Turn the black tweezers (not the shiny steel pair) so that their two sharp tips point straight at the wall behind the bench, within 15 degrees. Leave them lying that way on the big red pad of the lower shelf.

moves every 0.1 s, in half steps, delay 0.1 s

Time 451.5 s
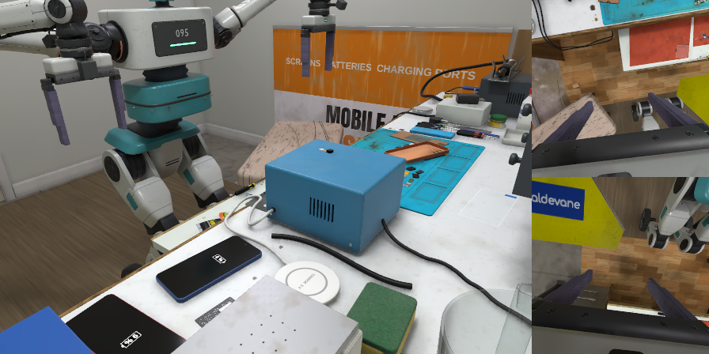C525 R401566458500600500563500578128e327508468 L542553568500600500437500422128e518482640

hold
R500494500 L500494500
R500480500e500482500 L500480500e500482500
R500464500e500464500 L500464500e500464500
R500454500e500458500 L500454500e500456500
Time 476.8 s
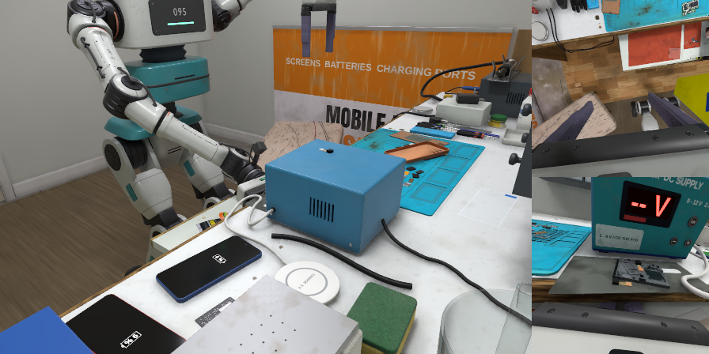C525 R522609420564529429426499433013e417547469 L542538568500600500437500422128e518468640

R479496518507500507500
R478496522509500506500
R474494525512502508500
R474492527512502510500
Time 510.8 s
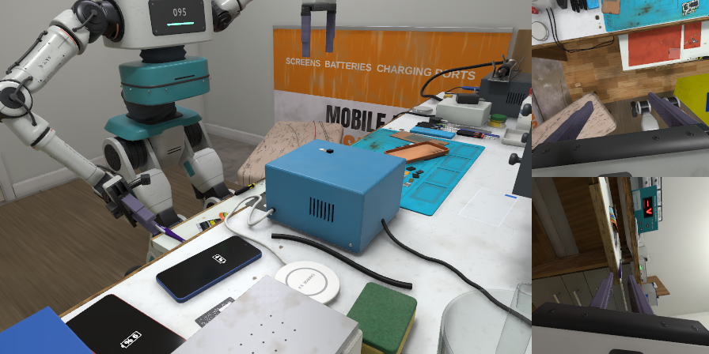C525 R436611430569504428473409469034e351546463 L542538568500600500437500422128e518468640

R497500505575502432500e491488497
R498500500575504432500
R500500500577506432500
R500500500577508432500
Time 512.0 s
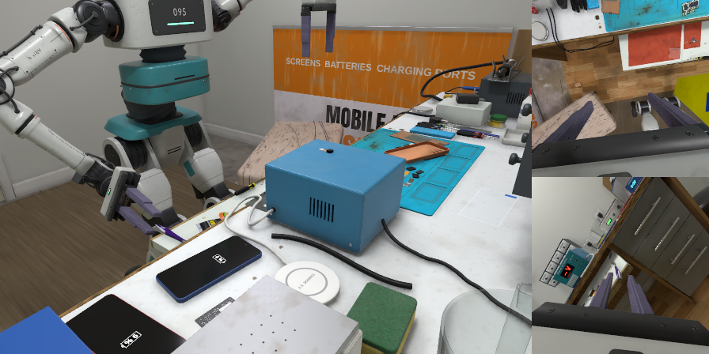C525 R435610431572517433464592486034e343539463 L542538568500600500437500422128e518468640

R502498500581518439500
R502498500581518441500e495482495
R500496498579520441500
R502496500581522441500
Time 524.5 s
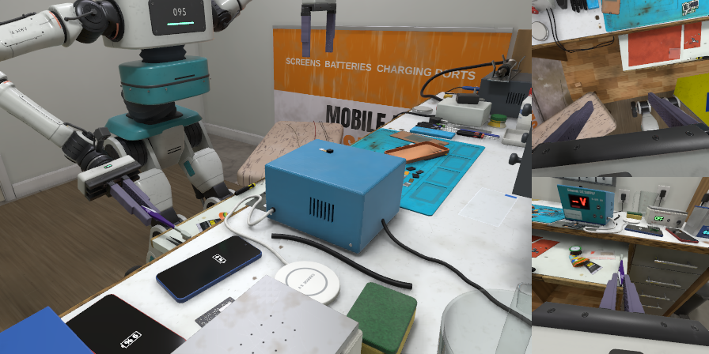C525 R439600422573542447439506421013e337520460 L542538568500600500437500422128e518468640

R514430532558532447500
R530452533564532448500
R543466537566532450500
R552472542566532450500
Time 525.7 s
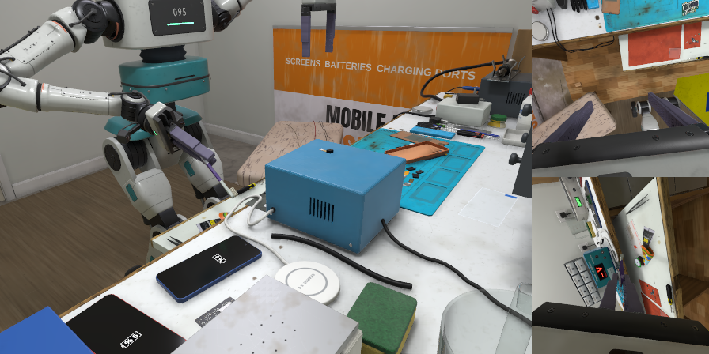C525 R471579450578535449506578562013e348536459 L542538568500600500437500422128e518468640

R563498544574530459500
R561500534566528462500
R560512520557524468500
R560524504548520471500e548550528
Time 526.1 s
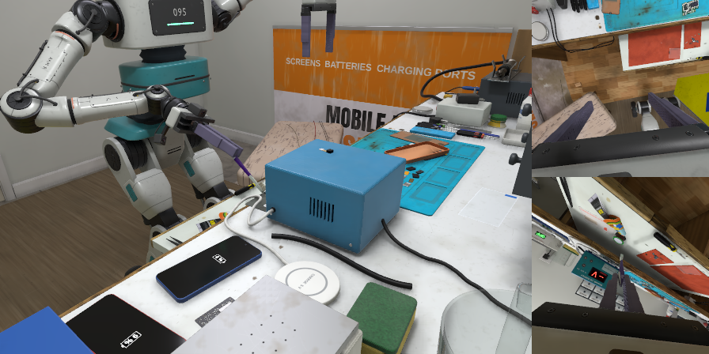C525 R485579458579538451540529587013e360552464 L542538568500600500437500422128e518468640

R557540490535516478500e543542527
R556550482524510486500e541536527
R547544479511504494500e536522520
R533532482e526510510
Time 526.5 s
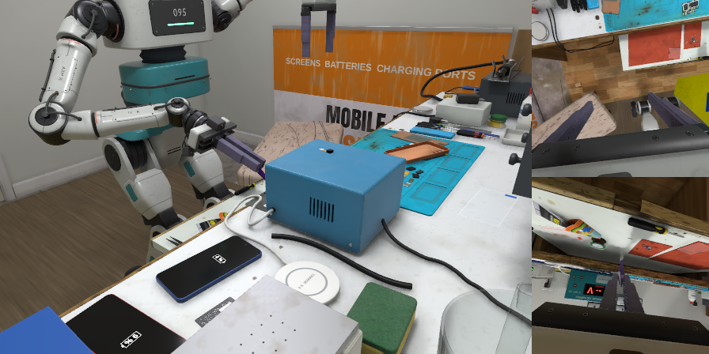C525 R497589456579538452552500585013e370562470 L542538568500600500437500422128e518468640

R509530494500500500500e505508507
R489534504
R481538509
R483540509
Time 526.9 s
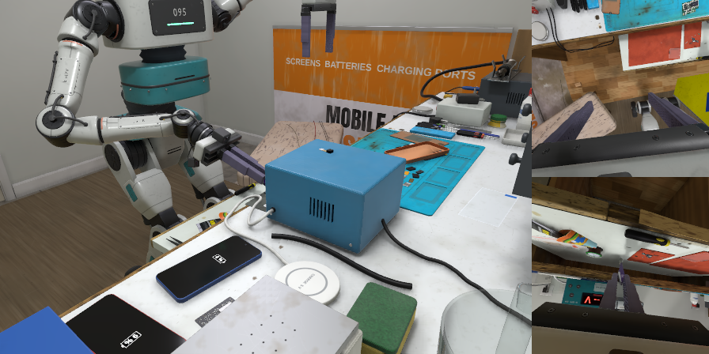C525 R498596455579538452552500585014e372565472 L542538568500600500437500422128e518468640

R487542508
R489540506
R492534503
R496530503
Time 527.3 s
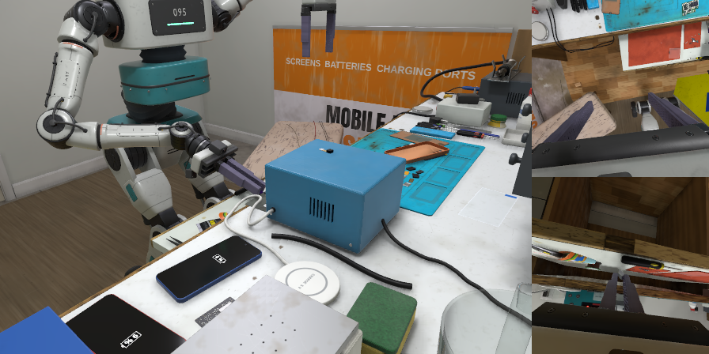C525 R496604457579538452552500585014e369568476 L542538568500600500437500422128e518468640

R498522500
R498516500
R500510500
R500506500e503498495
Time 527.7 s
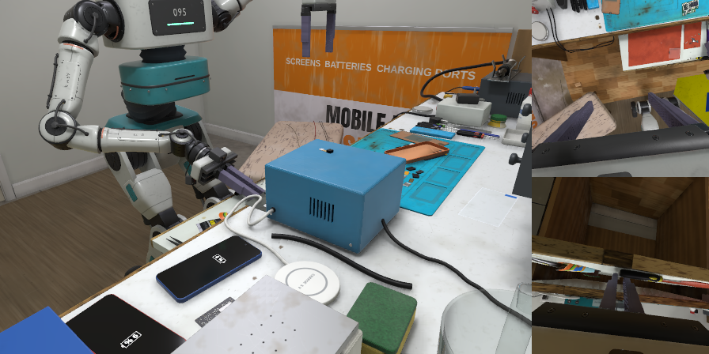C525 R495609457579538451552500585013e369569479 L542538568500600500437500422128e518468640

hold
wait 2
R500500500500500500515
hold
hold
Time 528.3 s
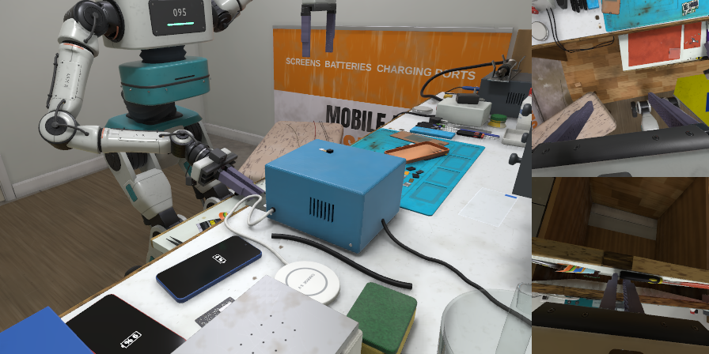C525 R495609457579537451552500585013e369569478 L542538568500600500437500422128e518468640

hold
hold
R500500500
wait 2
R495484505
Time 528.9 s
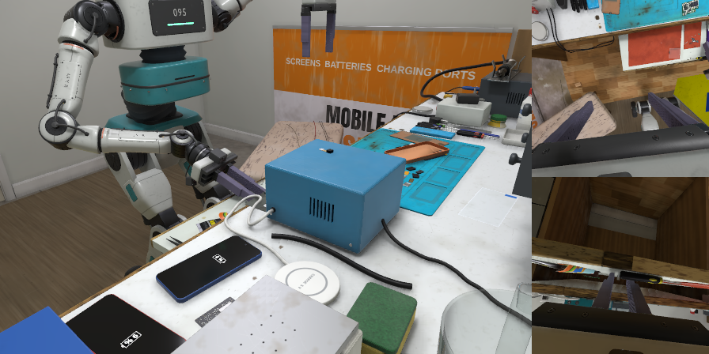C525 R495609457579538451552500585028e369569478 L542538568500600500437500422128e518468640

R487466508
R484450501503502506500
R482442489508502513500
R473438474514502524500
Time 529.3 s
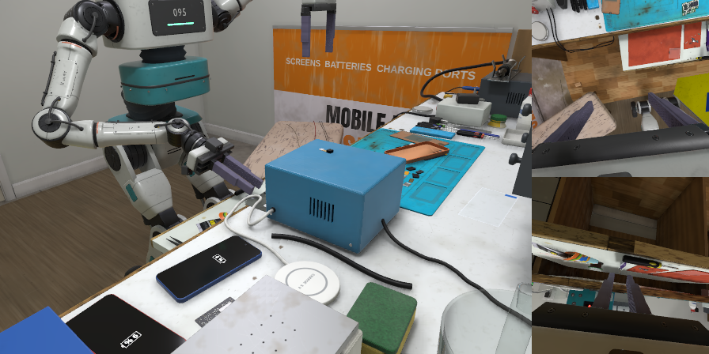C525 R492601457577541452553500585028e367567475 L542538568500600500437500422128e518468640

R463440464522504535500
R456444459526504542500e520418429
R448452448529504548500
R442460435533506551500
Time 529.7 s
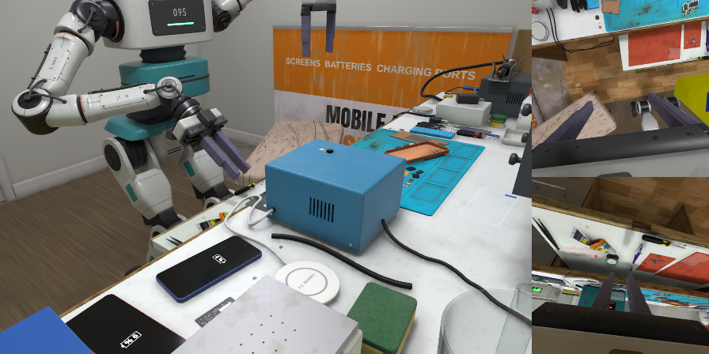C525 R484588449562567459555500583028e369552462 L542538568500600500437500422128e518468640

R441466421536508553500
R442470411536506553500
R447474408535506547500
R454478413532506543500
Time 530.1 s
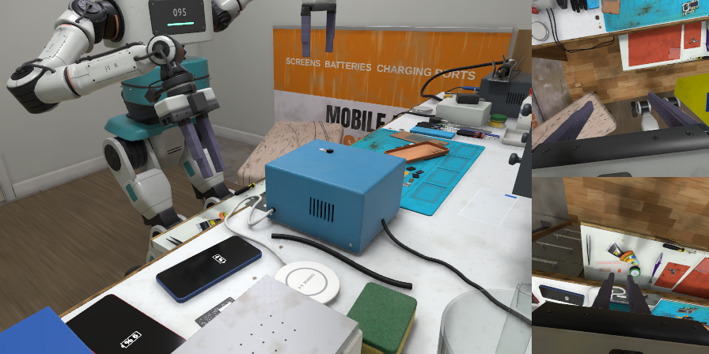C525 R470581431529593478559500581028e377538453 L542538568500600500437500422128e518468640

R460486422527504538500
R465492431522502533500
R468496437519502527500
R476498443514502522500
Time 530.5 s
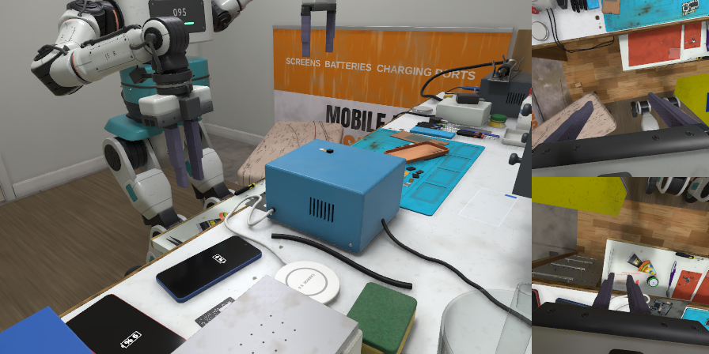C525 R462578415503600500561499580028e393528451 L542538568500600500437500422128e518468640

R482500458507502517500
R490502479
hold
R499502496
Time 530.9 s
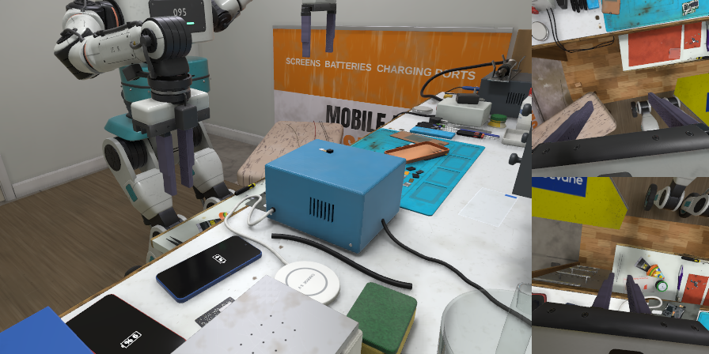C525 R458578409493600506561499579028e406521452 L542538568500600500437500422128e518468640

hold
R500504498 L500504500
R500514498e500510500 L500514500e500512500
R500530500e500526500 L500528500e500530500
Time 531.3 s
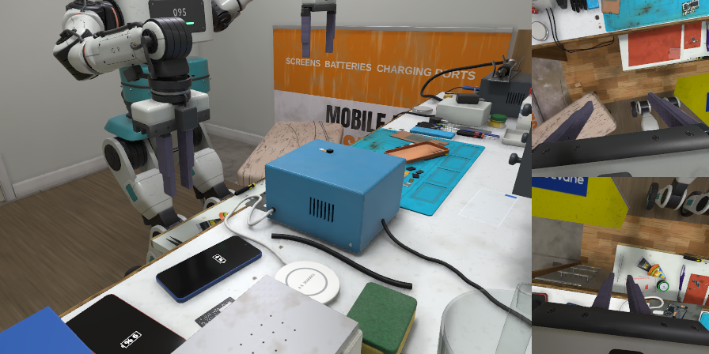C525 R458579408493600505561500579028e406521452 L542539568500600500437500422128e518468640

R500542500e500540500 L500542500e500540500
R500550500e500544502 L500550500e502544500
R500546500e502540502 L500546500e502540500
R500536500e502536500 L500536500e500536500
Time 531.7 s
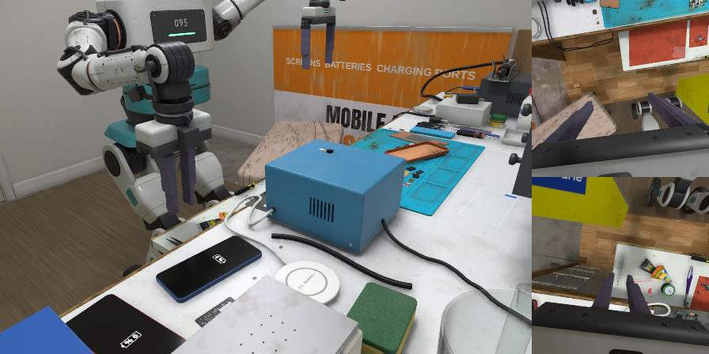C525 R458590408493600505561500579028e406531452 L542549568500600500437500422128e518478640

R500536500e500536500 L500536500e498536500
R500536500e500536500 L500536500e498538500
R500538500e500538500 L500538500e500540500
R500536500e502538500 L500536500e500538500
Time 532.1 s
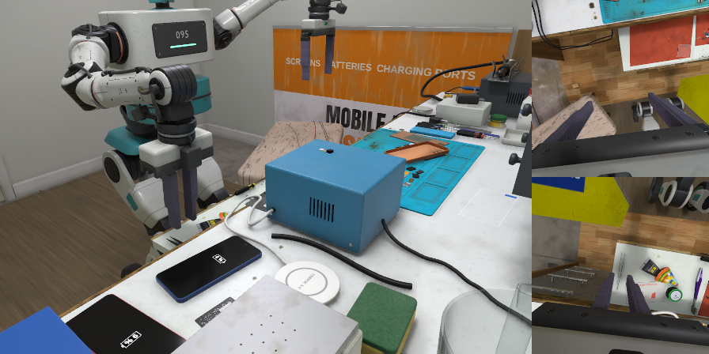C525 R458597408493600505561500579028e406537452 L542557568500600500437500422128e518484640

R500534500e502536500 L500534500e498536500
R500526500e502532500 L500526500e498534500
Re502518498 Le498520500
hold
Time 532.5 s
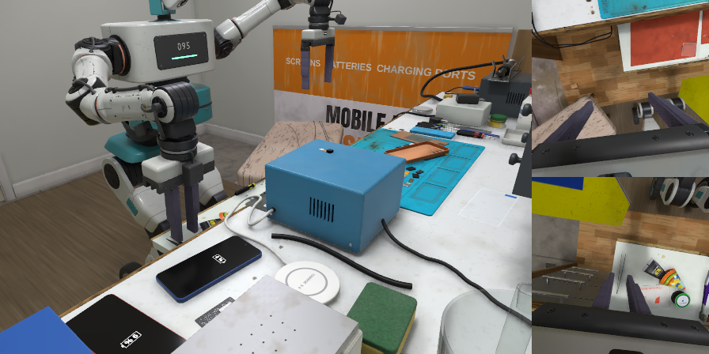C525 R458603408493600505562500579028e406545452 L542563568500600500437500422128e518492640

hold
hold
hold
R504520499502502500500
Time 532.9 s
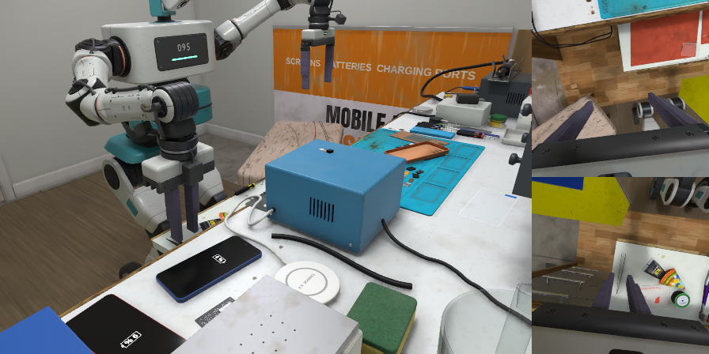C525 R458603408493600505562500579028e406545452 L542563568500600500437500422128e518493640

R508536497502504500500
R506536497
R502526498
R502518500
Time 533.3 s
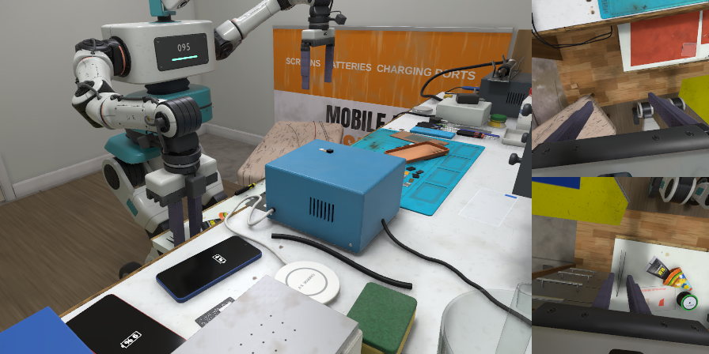C525 R459609408493600506563500578028e408547454 L542563568500600500437500422128e518493640

R502512500
R500508500
hold
hold
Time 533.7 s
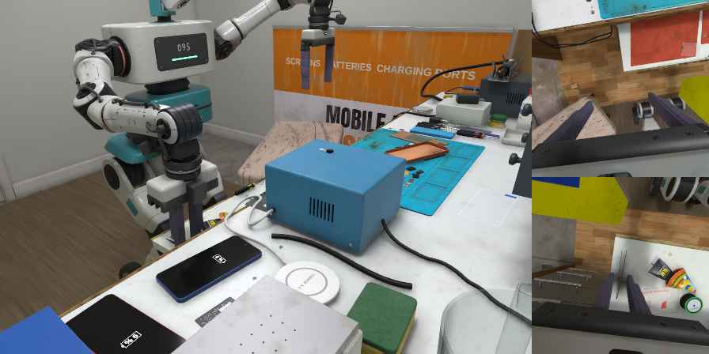C525 R459612408493600506563500578028e409548454 L542563568500600500437500422128e518493640

R500500500500500500472
hold
hold
hold
hold
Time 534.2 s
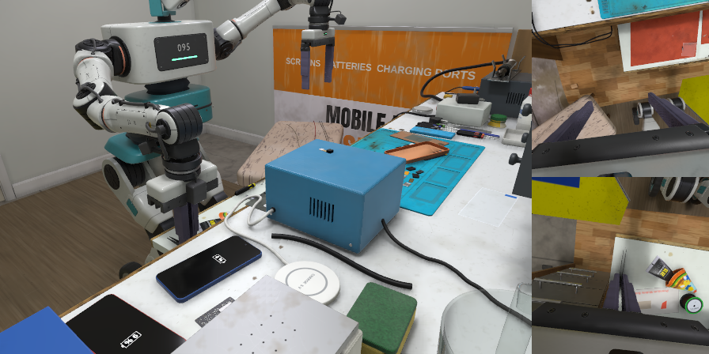C525 R459612408493600506563500578003e408548454 L542563568500600500437500422128e518493640

hold
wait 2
R498484502
R497466505498502500500
R489454508
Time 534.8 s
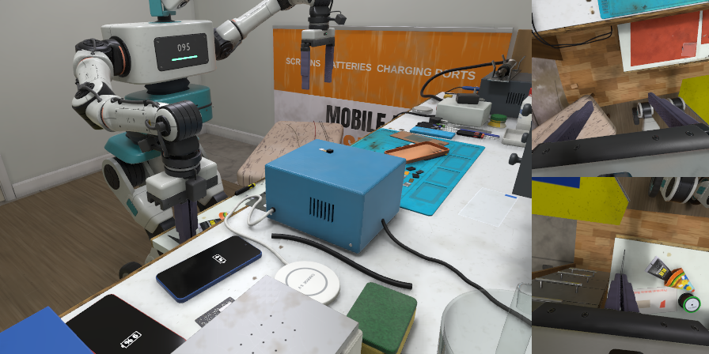C525 R459609408493600506563500578003e408548454 L542563568500600500437500422128e518493640

R485454517500496500500
R494466534502480500500
R507478552502464500500
R525484573502442500500e489506498
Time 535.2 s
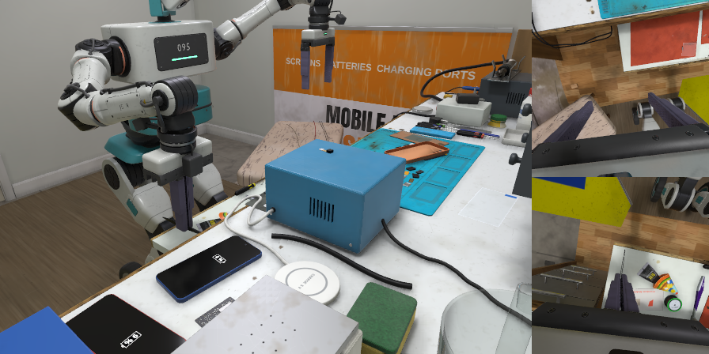C525 R458601413493600504555500584003e402548451 L542563568500600500437500422128e518493640

R540488590500424500500e499490496
R553490604500408502500e512480500
R563492613502398502500e529468503
R571494615502394500500e543476511
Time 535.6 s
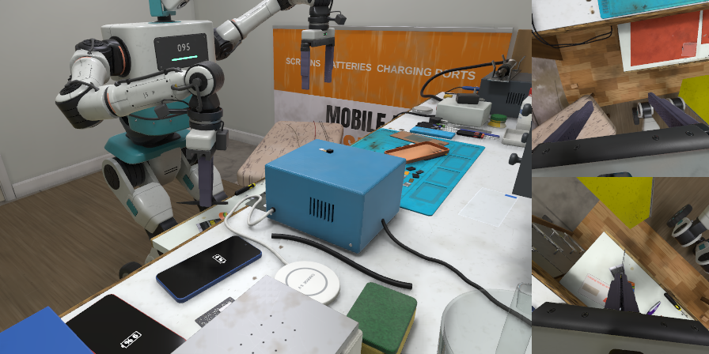C525 R468598434491600499496501600003e401547451 L542563568500600500437500422128e518493640

R575494613502394500500e554490521
R573498605502400500500e564496527
R574498597500404500500e562494532
R580500594500404500500e570492540
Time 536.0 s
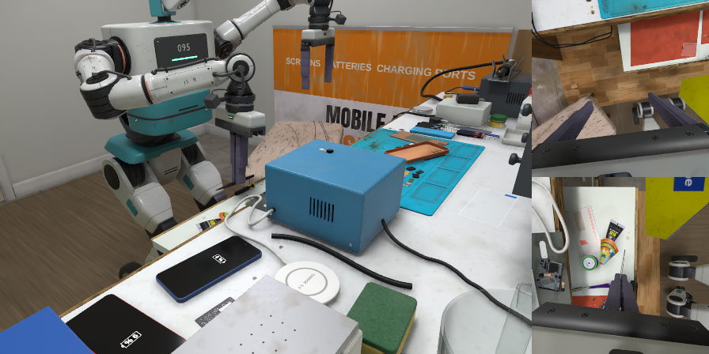C525 R484597458494600494426500567003e413543455 L542563568500600500437500422128e518493640

R586502595500400500500e576490550
R590504598500396498500e575490556
R595504599502394498500e572490564
R596506595502396498500e574488574
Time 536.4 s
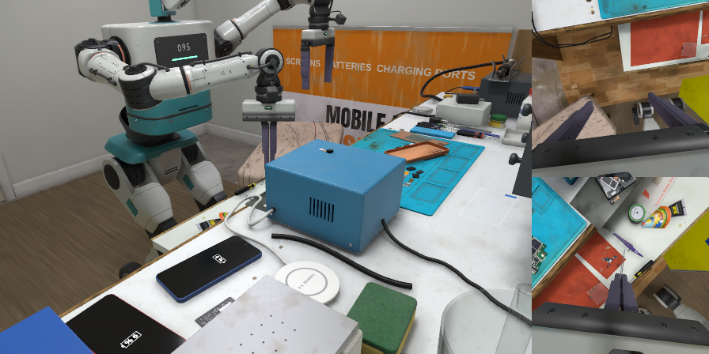C525 R504598479500600491400499496003e429541466 L542563568500600500437500422128e518493640

R593508587500402498500
R580510571499418496500
R566512553501434496500
R550516530500456498500
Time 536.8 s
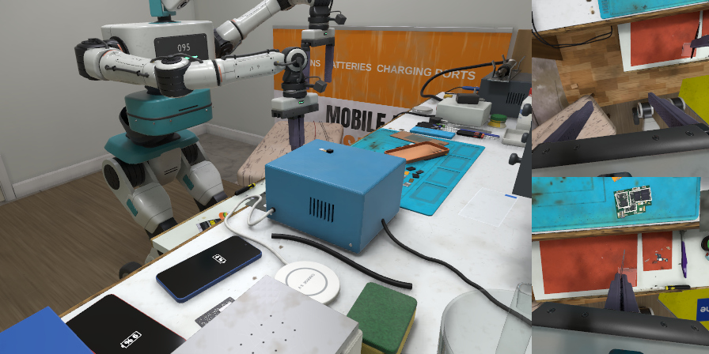C525 R522600497505600493425499433003e445539483 L542563568500600500437500422128e518493640

R534522508500478498500
R521536494500492498500
R514546489
R509538492
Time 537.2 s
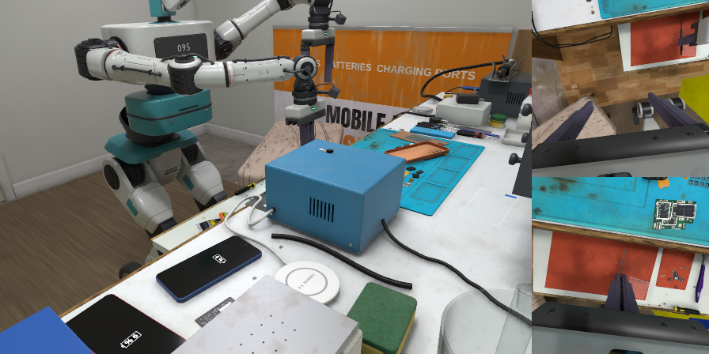C525 R529606499506600494437500422003e450539493 L542563568500600500437500422128e518493640

R506524497
R502512498
hold
hold
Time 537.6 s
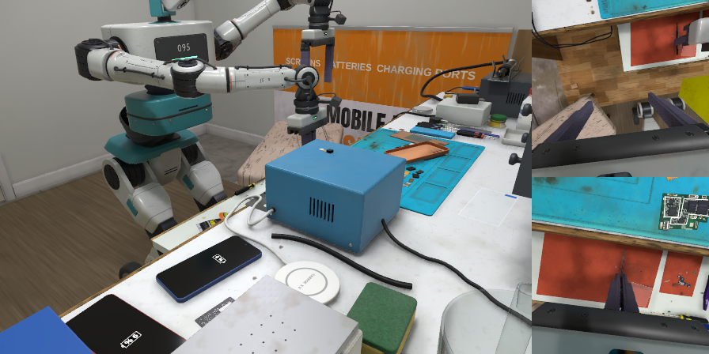C525 R530611498507600494437500422003e451542496 L542563568500600500437500422128e518493640

hold
R500500500500500500519
R500496500502500500500
R500484500
R498468500
R492456501
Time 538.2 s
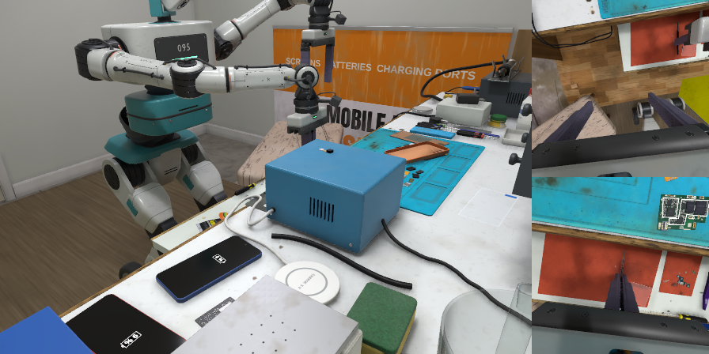C525 R530610498507600495437501422003e450542495 L542563568500600500437500422128e518493640

R480450502
R462444505e476478445
R444440506
R426434509
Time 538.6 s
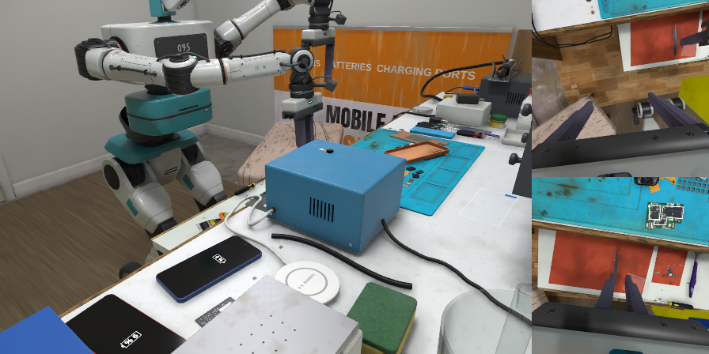C525 R526599498508600495437501422022e447537487 L542563568500600500437500422128e518493640

R421434510
R448458505
hold
R498500500501500504500
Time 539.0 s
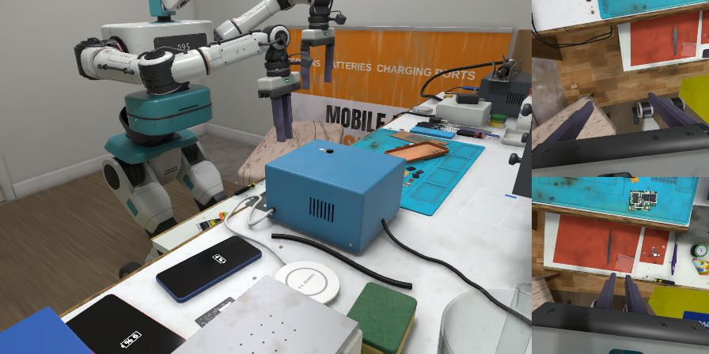C525 R511586500508599495437501422022e439534474 L542563568500600500437500422128e518493640

hold
hold
hold
hold
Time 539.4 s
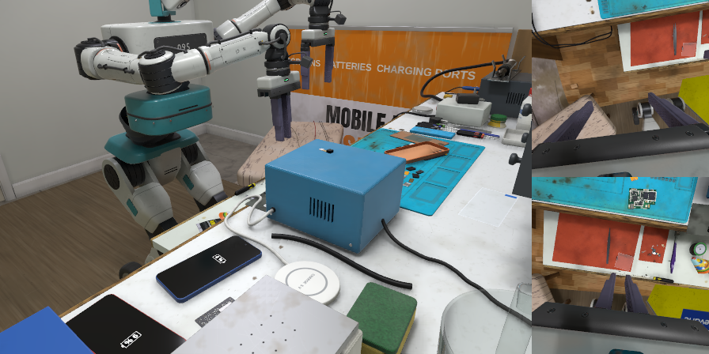C525 R511586500507600495437500422022e439534475 L542563568500600500437500422128e518493640

hold
hold
hold
hold
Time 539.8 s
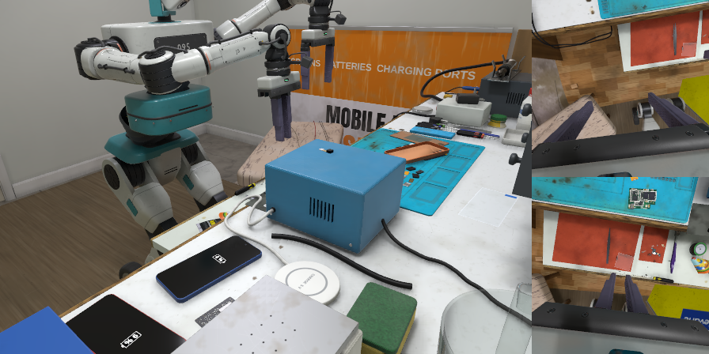C525 R511586500507600495437500422022e439534475 L542563568500600500437500422128e518493640

hold
hold
hold
hold
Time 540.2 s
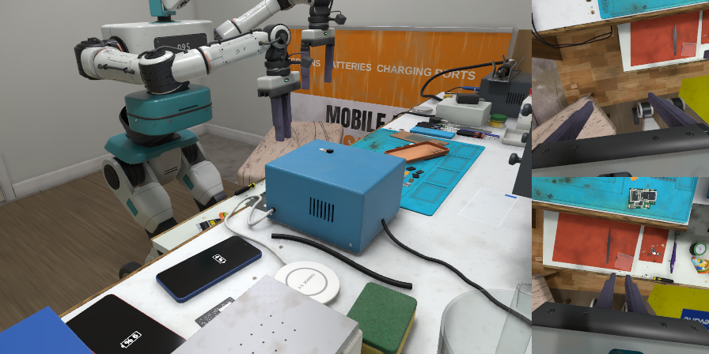C525 R511586500507600495437500422022e439534475 L542563568500600500437500422128e518493640

done
